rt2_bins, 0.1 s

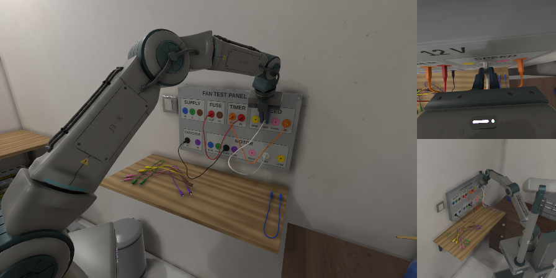R 737 247 310, 40 31 -86, 62 -79 0, 10. Base. Camera 212 -313 487, 42 84 -34, 90 -44 2

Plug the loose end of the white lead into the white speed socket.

0 130 129 128 128 128 128 254 128 128 128
